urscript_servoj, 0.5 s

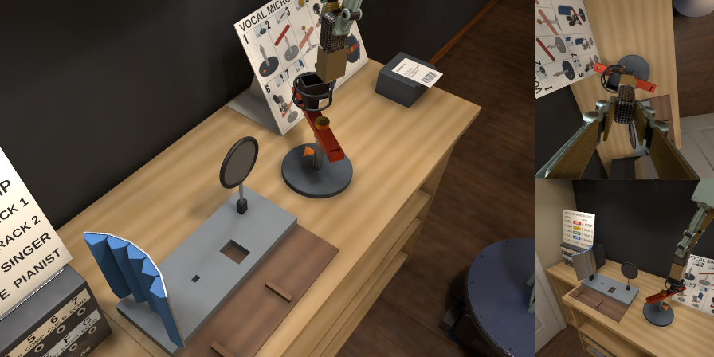R joints -8 21 106 11 42 134, 755 147 1214, 16 15 -98, -73 68 -2, 33. Torso joints 179. Base. Camera 639 995 1711, 19 -64 -75, -96 -29 0
servoj([-0.1423, 0.3726, 1.8552, 0.1876, 0.7411, 2.3316])
rq_move(207)
set_torso([0.179])
set_base([0.000, 0.000, 0.0000])

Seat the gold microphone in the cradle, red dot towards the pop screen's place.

servoj([-0.1095, 0.4063, 1.8548, 0.2025, 0.6536, 2.5023])
rq_move(255)
set_base([0.000, 0.000, -0.0001])
